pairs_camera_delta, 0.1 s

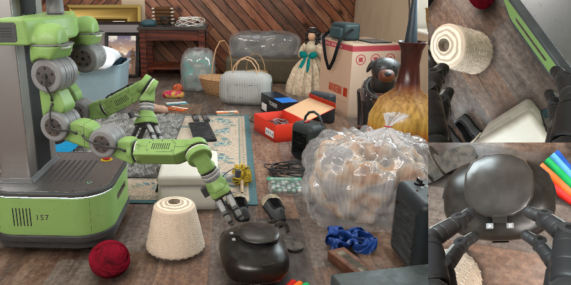R 65 237 1683, 47 83 32, 13 29 -95, 59, tips 18 -38 147, 18 37 147, -18 38 146, -18 -37 146. L -268 24 1985, -1 99 -16, -76 9 65, 126, tips 18 74 147, 18 -74 147, -18 -74 147, -18 74 147. Camera 931, 0 -96 -30

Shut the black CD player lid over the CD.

R: position x=-31 y=-37 z=-16 rotation rx=+0.1 ry=-0.2 rz=+0.3 grip=+1 thumb thumb_x=+0 thumb_y=+0 thumb_z=+0 index index_x=+0 index_y=+1 index_z=+0 middle middle_x=+0 middle_y=+1 middle_z=+0 ring ring_x=+0 ring_y=-1 ring_z=+0 | L: position x=+0 y=+0 z=+0 rotation rx=+0.0 ry=+0.0 rz=-0.1 ring ring_x=+0 ring_y=+0 ring_z=+0
